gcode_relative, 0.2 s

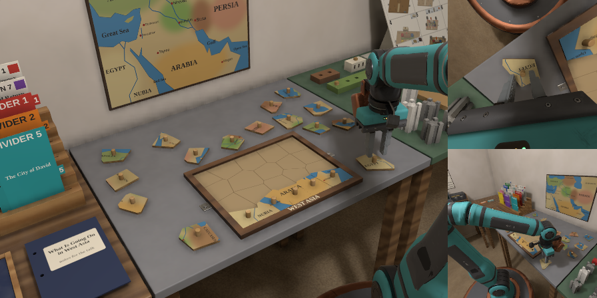R 382 -31 43, 0 0 -100, -9 100 0, 28. Camera -534 419 702, 83 -6 -55, -11 -99 -6

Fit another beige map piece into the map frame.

G91 G1 X0.5 Y1.0 Z-14.8
